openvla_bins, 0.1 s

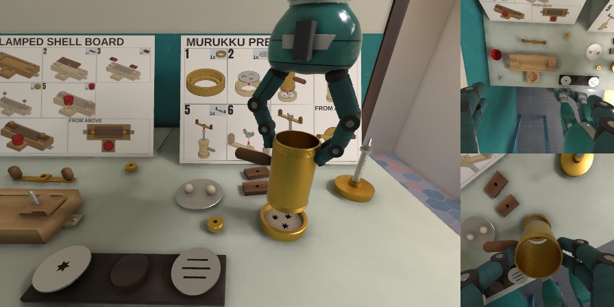R 84 -13 276, 0 88 48, 87 24 -43, 49, tips 0 -33 145, 12 33 146, -12 34 146. L -367 -272 153, 0 88 48, 100 1 -2, 126, tips 0 75 145, 12 -74 147, -12 -74 147. Base. Head 1 29. Camera 266, 0 -88 -48

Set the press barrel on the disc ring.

128 132 131 128 128 128 71 128 128 128 128 128 128 128 128 128 128 128 128 128 128 128 255 128 128 128 128 128 128 128 128 128 128 128 128 128 128
